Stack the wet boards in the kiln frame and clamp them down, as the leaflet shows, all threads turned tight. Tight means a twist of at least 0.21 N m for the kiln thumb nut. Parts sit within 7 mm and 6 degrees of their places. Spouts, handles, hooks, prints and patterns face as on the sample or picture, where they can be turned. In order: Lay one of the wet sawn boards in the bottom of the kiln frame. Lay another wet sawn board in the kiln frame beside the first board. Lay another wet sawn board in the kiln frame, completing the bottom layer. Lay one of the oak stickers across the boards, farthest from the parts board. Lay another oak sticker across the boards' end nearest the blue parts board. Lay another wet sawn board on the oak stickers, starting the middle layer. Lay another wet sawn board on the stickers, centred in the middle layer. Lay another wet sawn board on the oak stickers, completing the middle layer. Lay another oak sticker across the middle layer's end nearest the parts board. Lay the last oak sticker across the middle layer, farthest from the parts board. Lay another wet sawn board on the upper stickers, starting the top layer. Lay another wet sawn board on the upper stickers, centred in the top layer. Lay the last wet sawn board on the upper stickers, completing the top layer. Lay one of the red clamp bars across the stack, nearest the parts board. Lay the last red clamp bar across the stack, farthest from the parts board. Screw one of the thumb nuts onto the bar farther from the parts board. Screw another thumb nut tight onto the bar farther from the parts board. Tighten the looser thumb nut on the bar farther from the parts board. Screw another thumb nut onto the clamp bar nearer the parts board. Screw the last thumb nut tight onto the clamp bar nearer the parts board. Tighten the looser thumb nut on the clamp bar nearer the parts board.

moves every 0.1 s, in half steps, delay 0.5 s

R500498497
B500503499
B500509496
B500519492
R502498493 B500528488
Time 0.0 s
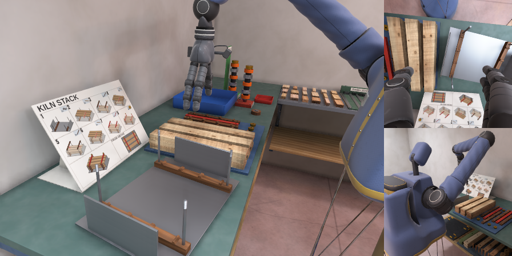C523 R510553450500600500466500406152t500408677i515590678m485590678e581446533

B500537484
B500545481
B500552478
B500558476
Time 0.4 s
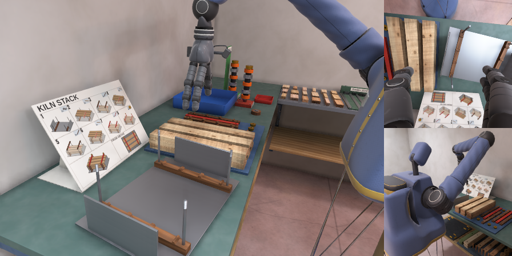C523 R508553449500600500465500406152t500408677i515590678m485590678e581446530

B500563474
R500498497 B500567472
B500570471
B501570470
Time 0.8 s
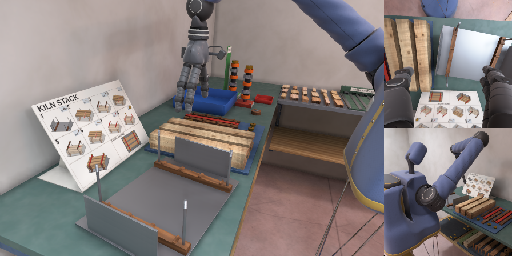C523 R503553441500600500460500408152t500408677i515590678m485590678e580446518

B501569471
B500568472
B500565473
B500559475
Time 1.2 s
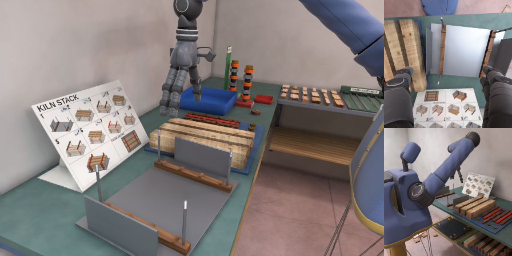C523 R494553429500600500452500412152t500408677i515590678m485590678e577446500

B500554477
B500548480
B500540483
B500531487
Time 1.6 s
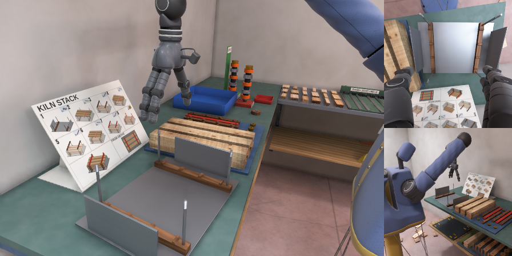C523 R484553418500600500445500417152t500408677i515590678m485590678e573446482

B500521491
B500512495
hold
hold
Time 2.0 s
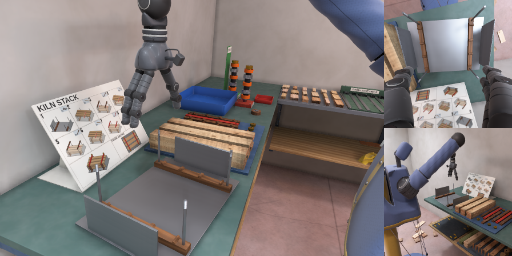C523 R476553410500600500440500420152t500408677i515590678m485590678e569446469

hold
hold
hold
R500498497t500503500i500497500m500497500
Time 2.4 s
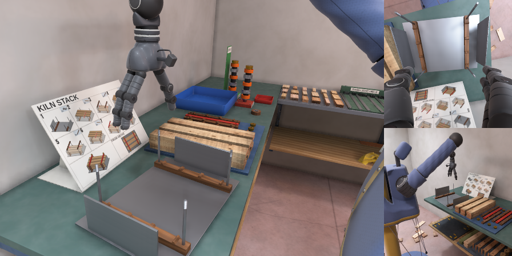C523 R473553408500600500438500421152t500408677i515590678m485590678e567446465

R503500503t500512500i500489500m500489500
R509502513500498500500i500488500m500488500
R515506524t500510499i500489499m500489499
R522510534500496500500t500508499i500490499m500490499
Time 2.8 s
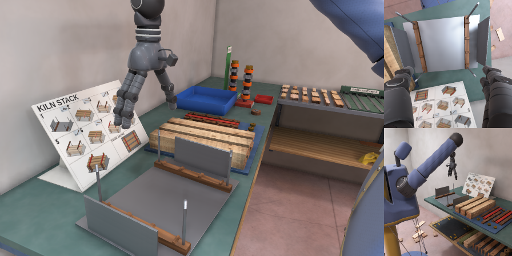C523 R474553409500600500439500421152t500408677i515590678m485590678e567446465

R525514542500496500500t500507500i500489500m500489500
R526514546500496500500t500506500i500488500m500488500
R528514547502494499500t500506500i500488500m500488500e527504532
R527514550502494499500t500507500i500488500m500488500e529502531
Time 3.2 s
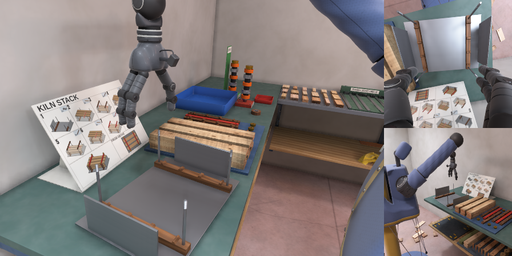C523 R475554412500600500439500421135t500420677i515578678m485578678e569446468

R527512550500496500500t500508500i500488500m500488500e530506535
R527514550500496500500t500508500i500488500m500488500e531510536
R527514550500496500500t500509500i500488500m500488500
R529514549502494499500t500509500i500488500m500488500
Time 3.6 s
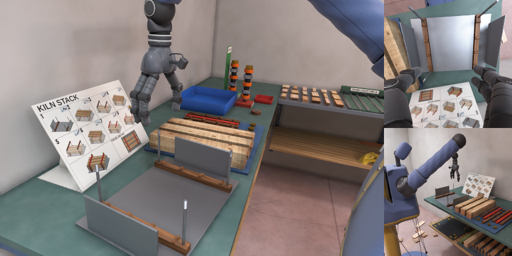C523 R481557423500600500442500418113t500428677i515564678m485564678e575448476

R529512549502494499500t500510500i500495500m500495500
R527514550t500510500i500495500m500495500
R529514552500496500500t500510500i500496500m500496500e535508531
R529514549500494500500t500512500
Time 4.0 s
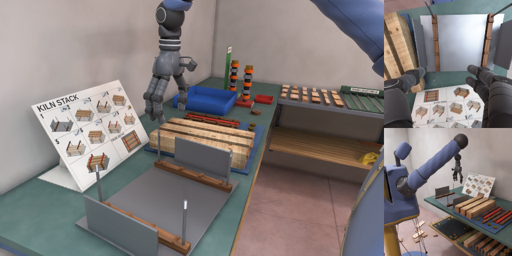C523 R486561434500600499445499416090t500438677i515550678m485550678e583449483

R529512549501494502500t500506499i500494499m500494499
R527514550503496500500t500502500i500499500m500499500
R527514550502496499500t500505499i500496499m500496499
R526514549500494500500t500515498i500490499m500490499e531510524
